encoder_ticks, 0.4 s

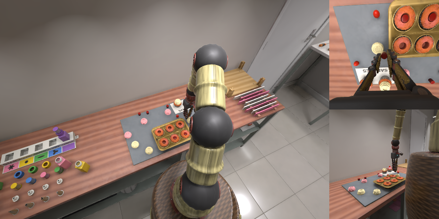R joints 44 33 32 89 0 25 -29, 436 -392 101, 0 -1 -100, 26 97 0, 20. Torso joints 422. Camera 35 141 1045, 47 -36 -81, -61 -79 0
2549,2423,2417,3061,2047,2333,1717,20,422

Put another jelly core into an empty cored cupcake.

2491,2375,2452,3130,2054,2281,1768,20,422
